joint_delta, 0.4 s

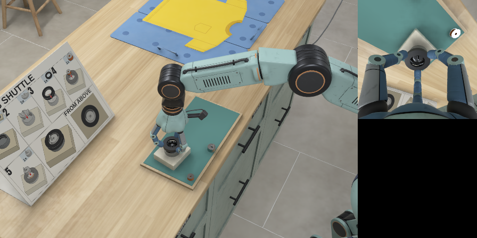R joints -47 56 47 -5 72 -71, 450 498 75, 0 1 -100, -49 87 1, 49, tips 0 -31 145, 27 16 145, -29 18 145. Torso joints 282. Base. Camera -265 991 1126, 55 -40 -74, -59 -81 0

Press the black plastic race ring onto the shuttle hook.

R498503506500491503485t500536481i458477470m543472468
